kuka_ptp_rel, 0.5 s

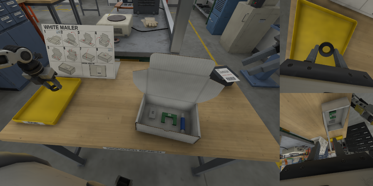R joints 108 58 -106 81 -38 76 -74, 487 -224 1090, -2 71 -71, -100 -3 0, 41. L joints 78 84 -97 80 90 -61 13, 403 567 869, 17 5 -98, 28 -96 0, 47. Torso joints 429. Base. Head 16 49. Camera 115 21 1299, 64 18 -75, 27 -96 0

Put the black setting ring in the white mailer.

R: PTP_REL {A1 0.02, A2 0.01, A3 0.00, A4 0.06, A5 -0.02, A6 -0.02, A7 0.04}
L: PTP_REL {A1 -0.49, A2 1.32, A3 3.95, A4 28.58, A5 -11.79, A6 -6.65, A7 25.43}
L: GRIP(36.8)
